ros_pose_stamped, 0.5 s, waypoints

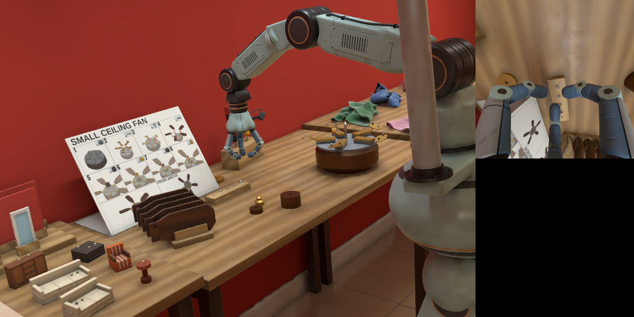R 666 -53 100, -1 0 -100, -78 63 1, 26, tips 0 -21 133, 18 10 132, -18 11 133. Base. Camera -546 1193 617, 68 -68 -29, -73 -68 -11
pose: {position: {x: 0.6655, y: -0.0526, z: 0.1004}, orientation: {x: 0.432, y: -0.902, z: -0.002, w: 0.004}}
gripper: {position: 0.0257}
thumb: {thumb_x: 0.0000, thumb_y: -0.0207, thumb_z: 0.1329}
index: {index_x: 0.0181, index_y: 0.0105, index_z: 0.1325}
middle: {middle_x: -0.0180, middle_y: 0.0108, middle_z: 0.1330}
base: {forward: 0.0000, left: 0.0000, turn_left: 0.000}

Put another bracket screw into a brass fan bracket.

pose: {position: {x: 0.6636, y: 0.0667, z: 0.0511}, orientation: {x: 0.509, y: -0.861, z: -0.001, w: -0.001}}
gripper: {position: 0.0259}
thumb: {thumb_x: 0.0000, thumb_y: -0.0208, thumb_z: 0.1330}
index: {index_x: 0.0182, index_y: 0.0105, index_z: 0.1324}
middle: {middle_x: -0.0182, middle_y: 0.0108, middle_z: 0.1329}
base: {forward: -0.0001, left: -0.0001, turn_left: 0.000}
